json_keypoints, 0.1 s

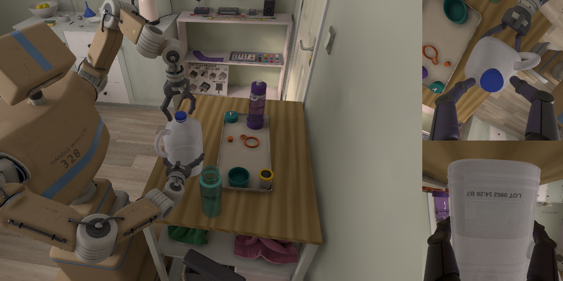R 413 142 87, -9 97 -21, -100 -9 0, 126, tips 0 -75 145, 0 72 146. L 409 177 261, 0 0 -100, -79 -62 0, 63, tips 0 40 146, 0 -40 147. Base. Camera 658 -609 847, -13 74 -66, 99 15 -3
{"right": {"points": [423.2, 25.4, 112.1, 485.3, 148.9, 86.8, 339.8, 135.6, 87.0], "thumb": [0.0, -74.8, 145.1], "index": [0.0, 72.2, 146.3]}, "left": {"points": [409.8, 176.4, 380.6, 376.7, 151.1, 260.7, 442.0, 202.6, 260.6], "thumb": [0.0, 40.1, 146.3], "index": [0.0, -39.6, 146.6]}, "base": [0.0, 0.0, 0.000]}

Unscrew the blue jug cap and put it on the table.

{"right": {"points": [423.4, 26.5, 111.9, 480.5, 149.4, 86.6, 345.4, 137.3, 86.7], "thumb": [0.0, -51.9, 150.4], "index": [0.0, 30.9, 151.3]}, "left": {"points": [410.4, 176.5, 381.5, 377.1, 155.5, 261.6, 442.7, 198.6, 261.4], "thumb": [0.0, 36.1, 146.3], "index": [0.0, -34.7, 146.6]}, "base": [0.1, -0.1, 0.000]}
